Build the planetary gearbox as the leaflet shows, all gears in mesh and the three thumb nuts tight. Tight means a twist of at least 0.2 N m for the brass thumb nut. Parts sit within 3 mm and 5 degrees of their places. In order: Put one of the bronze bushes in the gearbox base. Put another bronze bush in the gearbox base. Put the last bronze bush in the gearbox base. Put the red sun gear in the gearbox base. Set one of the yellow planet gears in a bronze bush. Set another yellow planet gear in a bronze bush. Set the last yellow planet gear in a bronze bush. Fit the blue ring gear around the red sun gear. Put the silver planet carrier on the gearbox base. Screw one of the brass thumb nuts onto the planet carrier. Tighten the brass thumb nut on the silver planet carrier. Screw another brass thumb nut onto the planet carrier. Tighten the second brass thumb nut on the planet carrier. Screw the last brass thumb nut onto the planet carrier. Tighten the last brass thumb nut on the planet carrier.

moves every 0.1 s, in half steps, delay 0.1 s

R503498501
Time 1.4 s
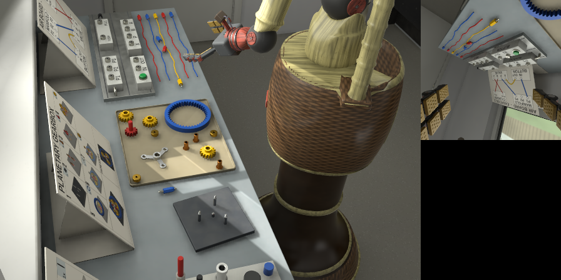C543 R498708591438545564443530424132e579581559

B498496500
B492487500
R506496506 B487477500
B484472499
B485474499
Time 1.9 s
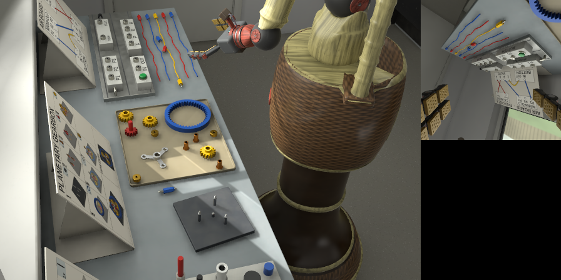C543 R505708599439545565442530424132e585581567

B490482500
hold
hold
hold
hold
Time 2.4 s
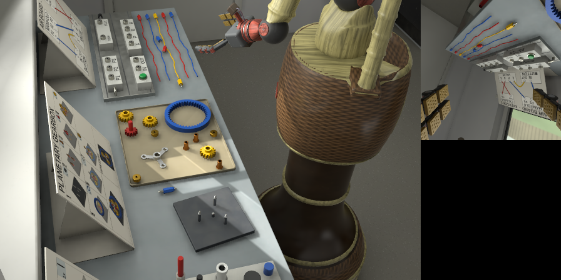C543 R507708603438545564443531424132e588581571

hold
R504496495490516503460
R500498482478534505460
R495498469470546507460
R496500463466554509500
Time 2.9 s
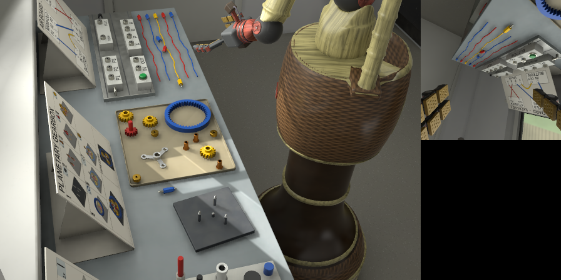C543 R507708600451552570427518434131e584579568

R499500460463558511500
R499498460461558512460
R499498460459558513460
R499498460460558514460
R496498459460558514460
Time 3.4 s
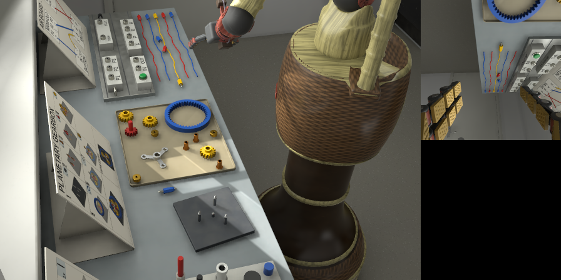C543 R506709589481572566402492480091e578576566

R495498455461560516460e488492504
R496498454461560516460e492494506
R496498454461558516460e496492509
R495496455462558518466e499490514
R494496454462558518500e503492514
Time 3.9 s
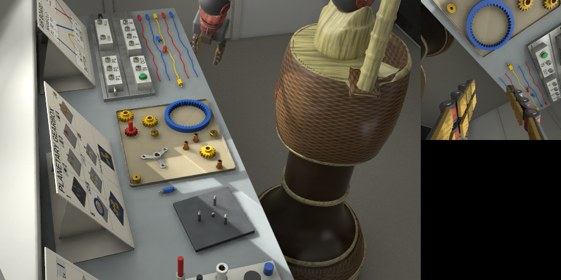C543 R505709575499592540412480543041e577573568

R494498451460558519500e508492516
R493496449460558519500e513492516
R493496449460560519500
R492496446461558521500
R492496441460556523500
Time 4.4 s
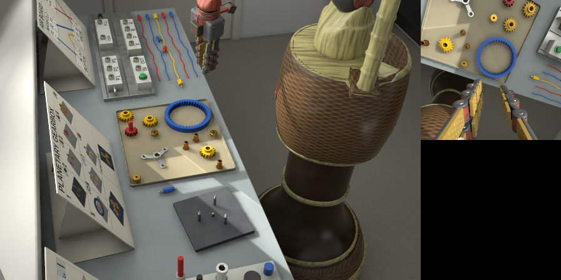C543 R503710563495599511446488584030e582571572

R491498437463552524500
R491508437471538527500
R490520442481520528500
R495516464490508519500
R500502487
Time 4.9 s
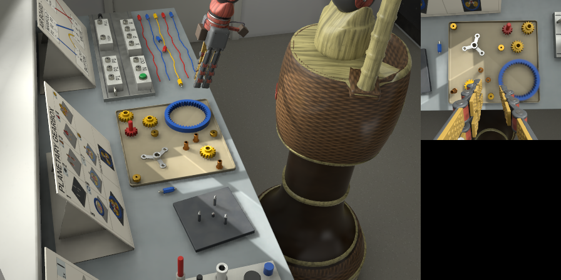C543 R500713548474596493474500596030e589573572

R502496499497500504500
hold
hold
hold
hold
R502496504
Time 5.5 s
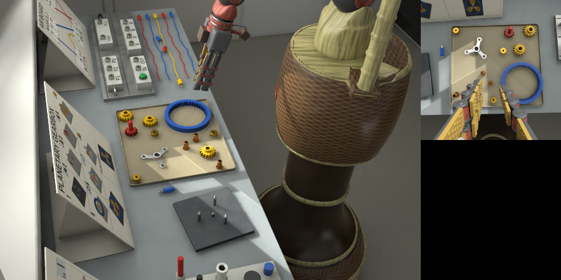C543 R500713547473596492474500596030e590573572

R502494504
hold
hold
hold
R504500503
R504508503
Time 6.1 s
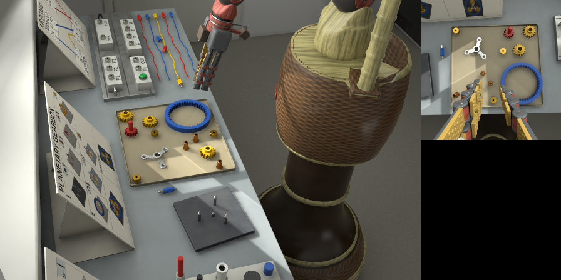C543 R500713548473596492474500596030e590573572

R503522501e500530500
R501534502e503548501
R504546503e500554500
R504552503e492550497
R503548501e492548497
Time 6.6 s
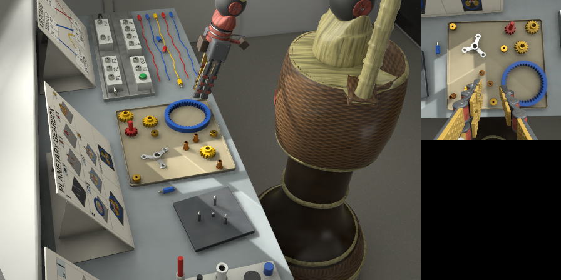C543 R500724548473596493474500596030e589583572

R501540502e497544499
R501538502e497544499
R504540503e495544498
R503536501e497542499
R501536502e497542499
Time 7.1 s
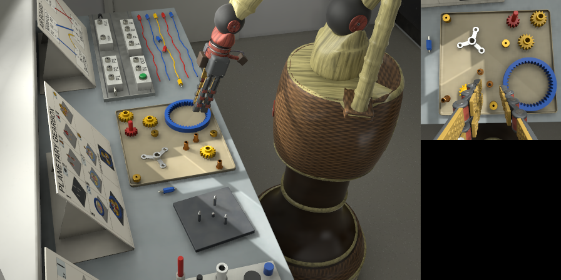C543 R500735548473596492474500596030e589595572

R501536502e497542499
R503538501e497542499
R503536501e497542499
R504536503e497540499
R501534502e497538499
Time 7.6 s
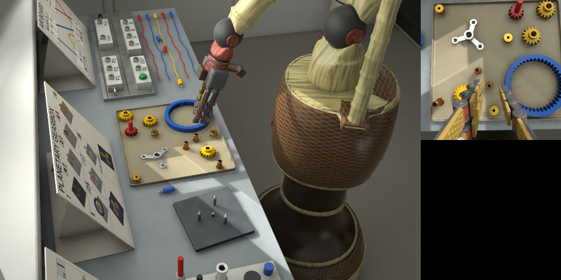C543 R500747548473596492474500596030e589606572

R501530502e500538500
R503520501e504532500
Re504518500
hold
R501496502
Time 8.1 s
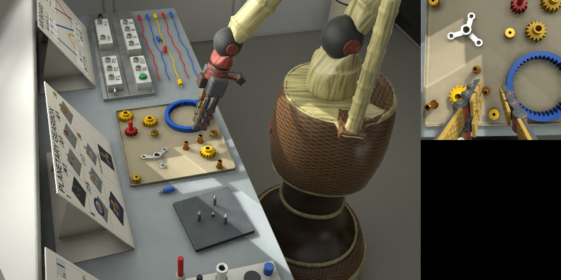C543 R500751548473596492474500596030e591612573

hold
hold
R521498493501488497500
R543498484503476496500
R556500477503468496500
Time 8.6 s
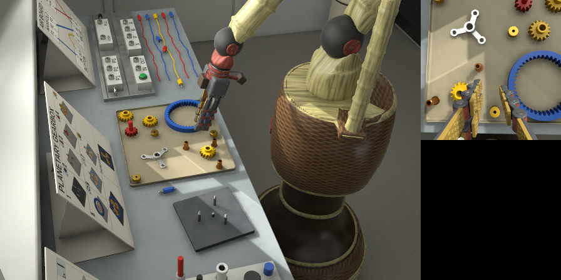C543 R504751546475596491466500594030e593611573

R558506476503464496500
R543518482502468495500
R527526490500474496500
R512518496499484498500
R506506499499494498500
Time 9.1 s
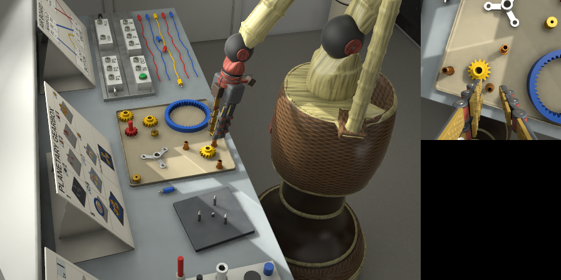C543 R513756541481597487443499582030e594612573

hold
hold
R501512502
R501524502
R501526502
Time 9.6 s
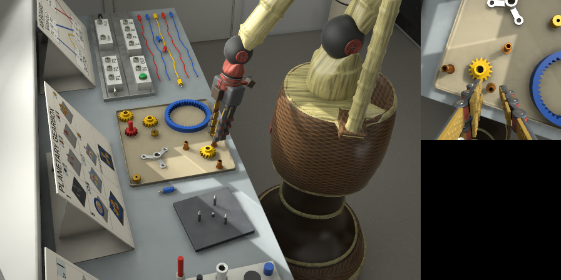C543 R513760541482597487443500582030e591613572

R501518502
R504512503
R504504503
R503500501
hold
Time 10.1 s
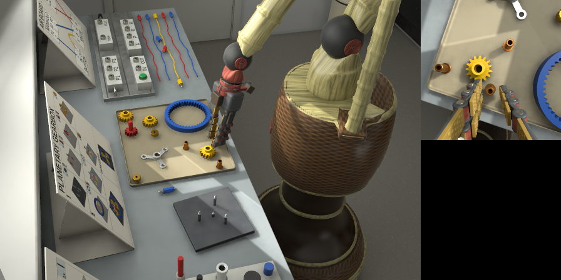C543 R513762541481597487443500582030e589615571

hold
R501498502500500500470
hold
hold
R504496503
hold
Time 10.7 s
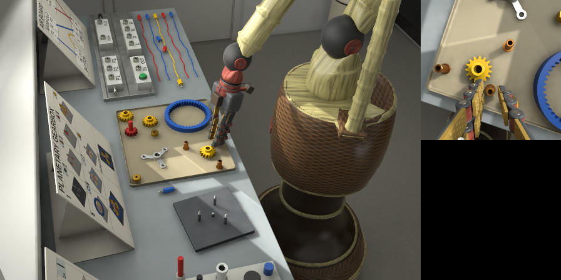C543 R513763541482597487443500582016e589615571

hold
hold
hold
hold
hold
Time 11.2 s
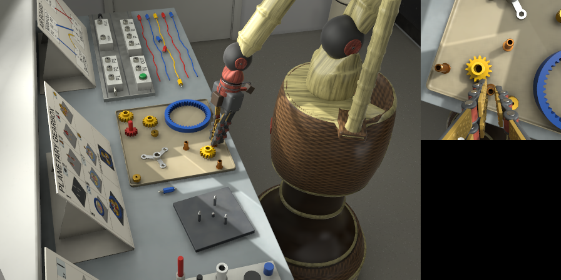C543 R513762541482597487443500582012e589615571

hold
hold
R503470501
R501442497
R497424477500498500500
R496426454500494500500
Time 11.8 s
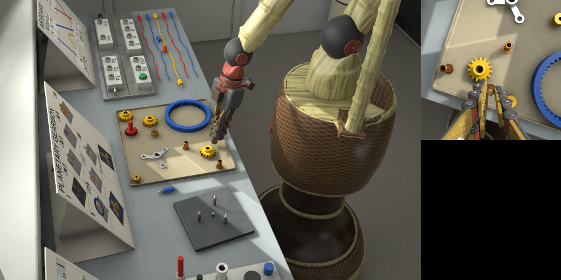C543 R513755541481597487443500582012e594611573

R490444426500492500500e501488488
R486468405499492498500e476500476
R486486397499492498500e462508466
R485492395498492501500e461510460
R488496396496490502500e461512455
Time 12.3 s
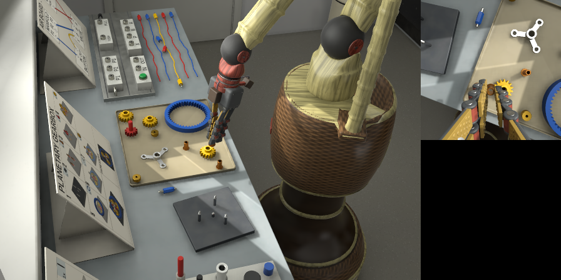C543 R510745518483598487437499578012e589610566

R488496396496492500500e458514450
R488496396497492499500
R487496394498492501500
R487498394498492501500
R488498396496492500500
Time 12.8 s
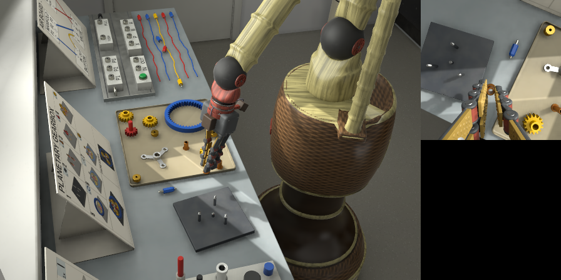C543 R505745490483598486432499573012e578614552

R489498402496492500500
R489502411496492502500
R492508429498494501500
R496514450498496501500
R498508474
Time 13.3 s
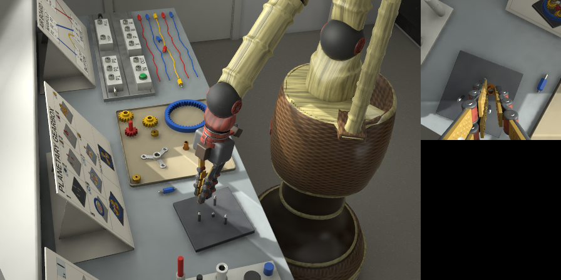C543 R502747467485598485428499569012e571620539

R501500493
hold
hold
R500504500
R502510499502500499500
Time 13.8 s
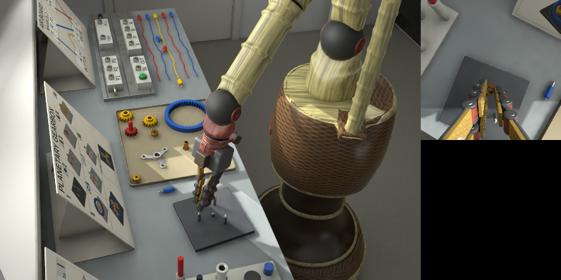C543 R502748464484597484427500569012e571620538

R502514499
R503516501501500502500
R504524503
R502528504
R501528502
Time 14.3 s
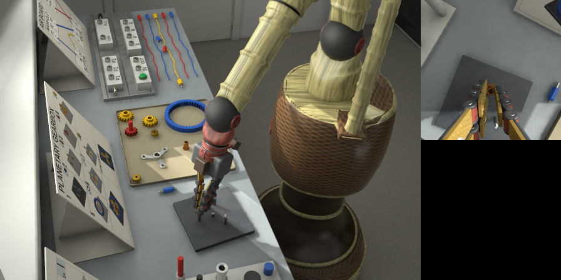C543 R502754464484598485427499569012e569623536

R502524504
R502518504
R502510504
hold
Re498516496
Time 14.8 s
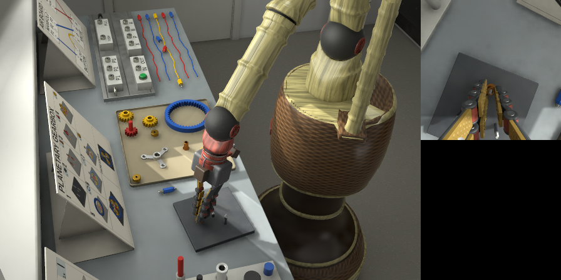C543 R502760464484597484427499568012e568626534

R501498502
hold
R501498502500500500511
hold
hold
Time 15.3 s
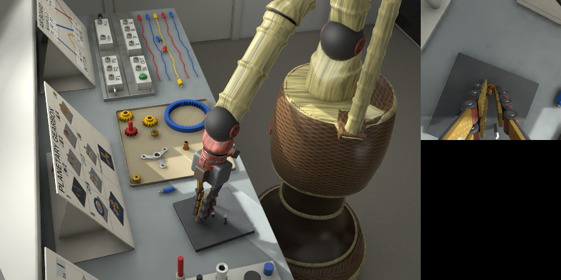C543 R502760464484598484427499568012e568626535

hold
hold
hold
hold
R504496503
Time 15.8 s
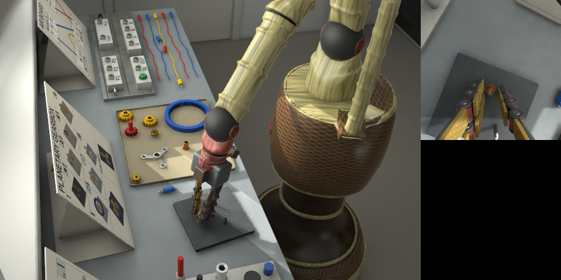C543 R501760464484598485427499568023e568626535

hold
hold
hold
R502468504
R505442509500500500506
R512428535
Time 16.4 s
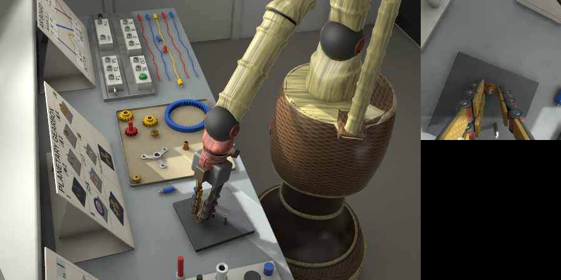C543 R502756464484597484427499568023e570623537

R519436567498502501500
R525456591
R529478602
R531494606500500500500
R529498607
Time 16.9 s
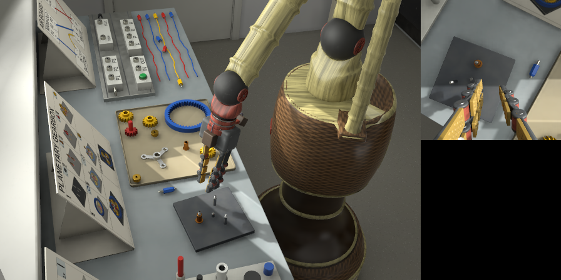C543 R507745485483597483428500569029e581613554

R529500607500502500500
R529504607500502500500
R530518600500502500500
R525532586501502502500
R516544557
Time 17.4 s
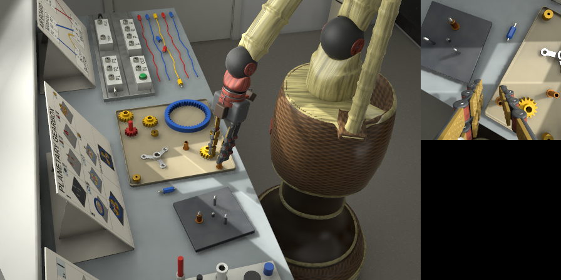C543 R515748512482597481428500570029e591610567

R510544531
R505528513500500500500
R503508505
hold
hold
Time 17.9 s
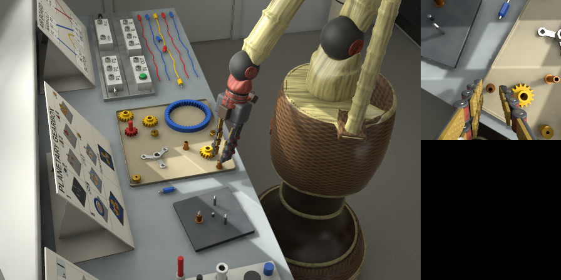C543 R517756518482596481429500570029e590612567

R503514501
R501528502
R501530502
R500520500
R503512501
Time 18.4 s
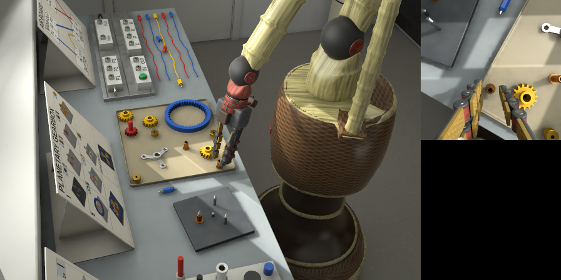C543 R516761518482597481429500570029e586615565

R504506503
hold
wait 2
R501496502500500500471
hold
hold
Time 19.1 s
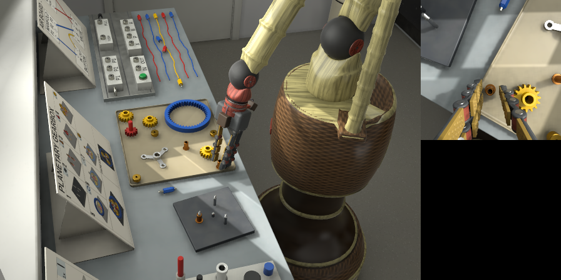C543 R517763518482597481429500570029e585615564

hold
hold
hold
R503498501
hold
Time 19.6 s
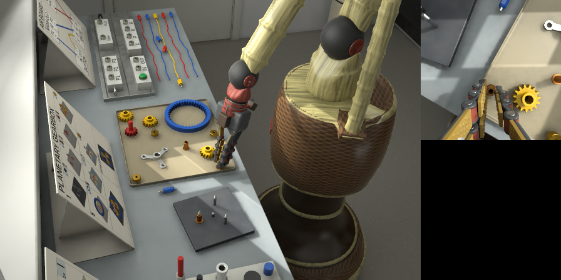C543 R517763518482597481429500570013e585615564

hold
hold
hold
hold
R503470501
R503442496
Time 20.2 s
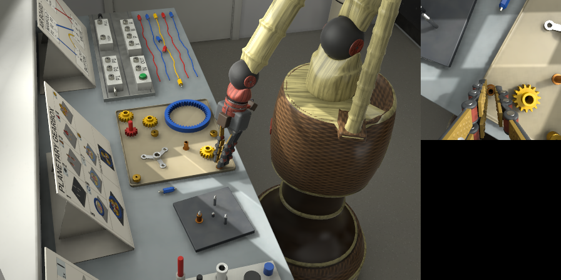C543 R517763518482597482429500570012e587614565

R502422478500498500500
R503424455500494500500
R503442424500494500500
R505468402500494500500
R507486392499494498500
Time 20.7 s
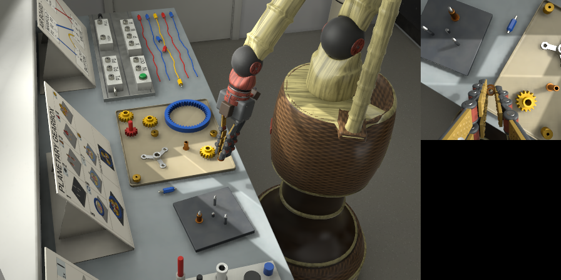C543 R517746506482597482426499568012e590609563

R507494394497492499500
R507496394497492499500
R510496395497494499500
R508496399498494501500
R508502408496494502500
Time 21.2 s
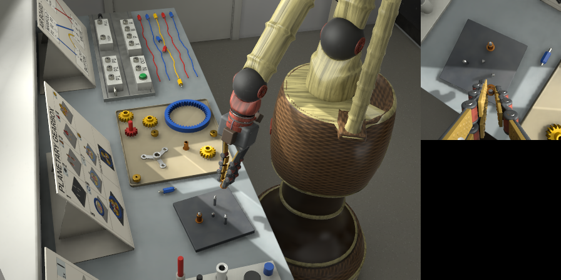C543 R518746477484597481423499563012e582612549

R506510426496496500500
R505512450497496499500
R502508474
hold
hold
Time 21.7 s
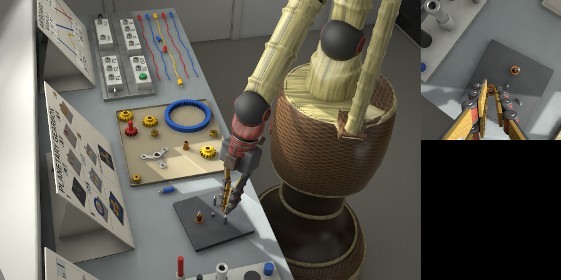C543 R519749462484597480420500561012e579616541

R504494503498500501500
R503496501
hold
R502504499503500501500
R502510499504500503500
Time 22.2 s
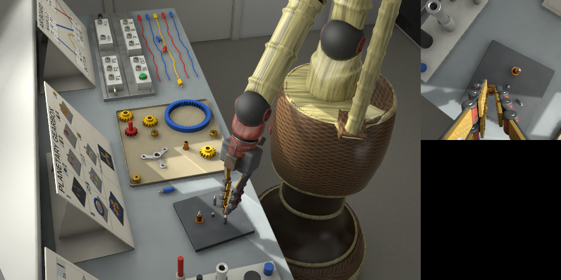C543 R519749462484597480420500561012e579616540

R503514501
R503518501
R502524504
R502528504
R501526502
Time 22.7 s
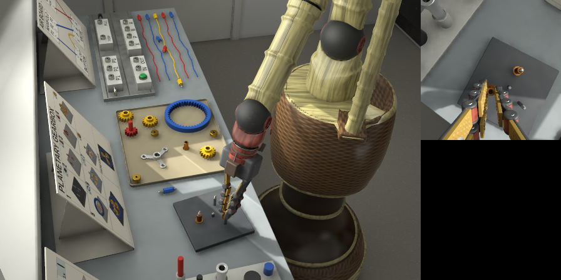C543 R519755462483597481420498561012e577619538

R501524502
R502518504
R501512502
hold
hold
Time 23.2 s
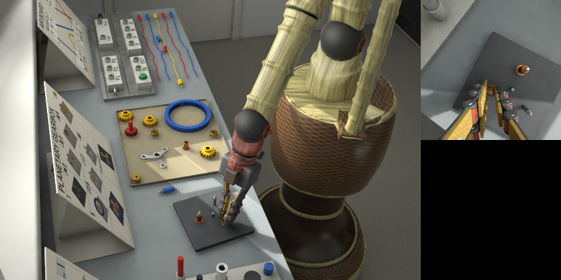C543 R519760462483597481420498561012e576621536

R501498502500500500511
hold
hold
hold
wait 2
R504496503
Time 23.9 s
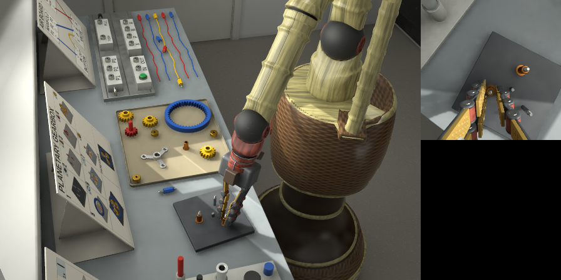C543 R519761462483597481420498561023e576621535

hold
hold
hold
R501468502500502500500
R497440508500504500506
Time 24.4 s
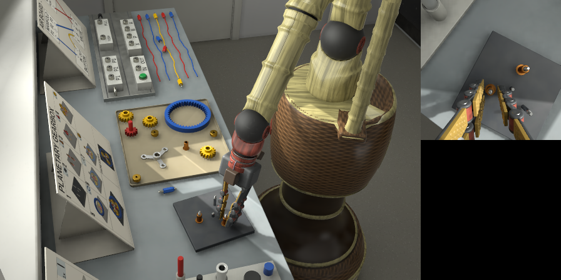C543 R519760462483597481421498561023e576620536

R488426533498510501500
R479434563498516501500
R471454586498520501500
R465478600500522500500
R463494606500522500500
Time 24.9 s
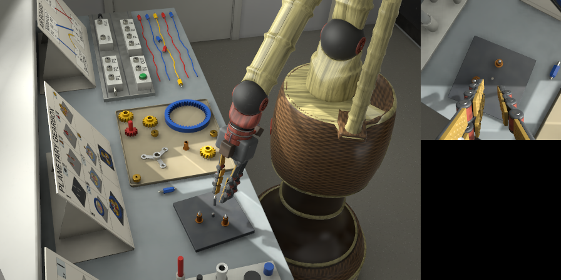C543 R514746477480596481429499570027e581611550

R460496605501522502500
R463496606501522502500
R464496607501522502500
R462498608501522502500
R461498606501522502500
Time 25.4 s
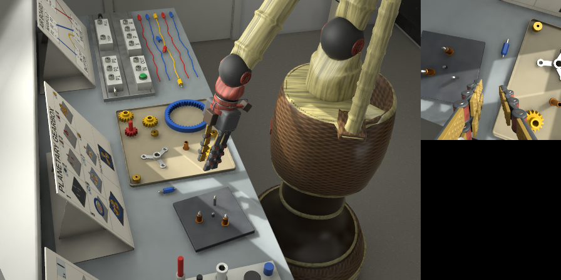C543 R504745505477596485444500583029e583608561

R461500606501522502500
R463504606501522502500
R466516597501520502500
R471530586501520502500
R482544559501516502500
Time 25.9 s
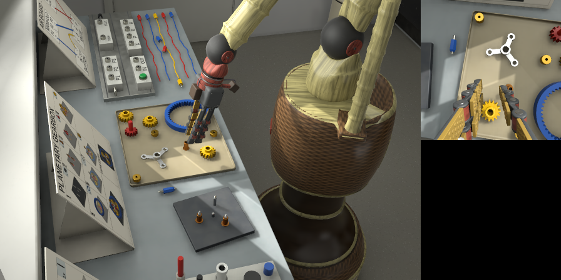C543 R494748531474596488461501592029e581609567

R492546531501512502500
R498528513
hold
hold
hold
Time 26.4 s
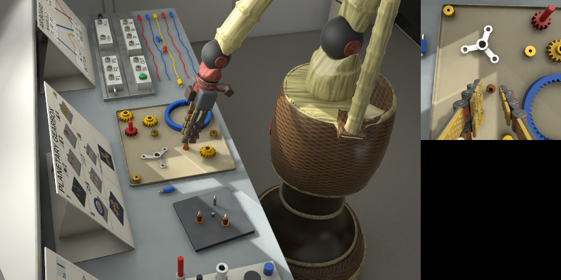C543 R492755537472596490467500594029e577611567

R501514502
R501530502500502500500
R504532503
R503522501
R504512503
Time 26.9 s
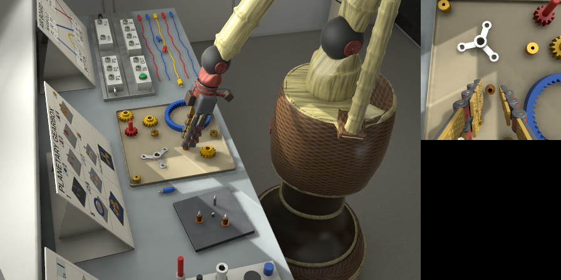C543 R492761537472596491468500595029e573614565

R503506501
R501500502
hold
R501496502500500500471
hold
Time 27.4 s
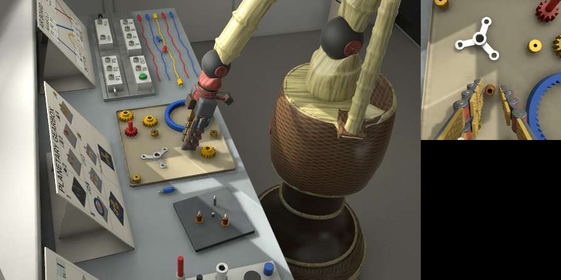C543 R492763537472596491468500595029e572615565

hold
hold
hold
hold
hold
hold
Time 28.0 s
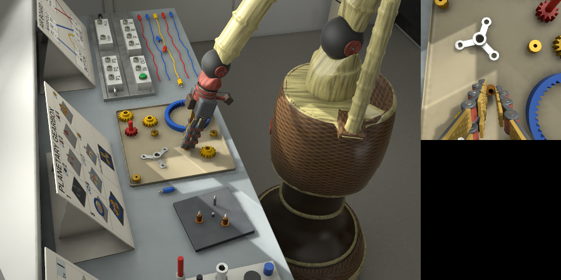C543 R492763537472596491468500595013e572615565

hold
hold
hold
hold
R503472501
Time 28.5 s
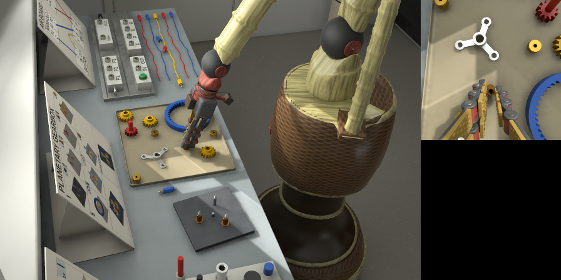C543 R492763537472596491468500595012e572615565

R504446498498496501500
R509426482500490500500
R515424465500484500500
R524442438500482500500
R530464416500480500500
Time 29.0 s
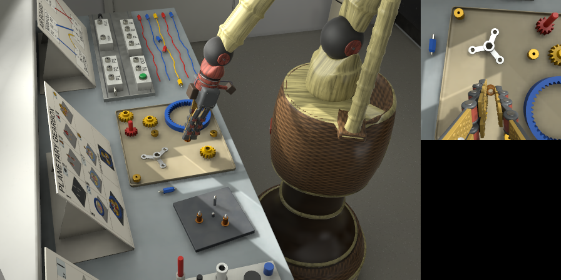C543 R494748532472595488460500592012e582608567

R535484404499478498500
R534492403499478498500
R538498405499480498500
R538498405497480499500
R539496403497478499500
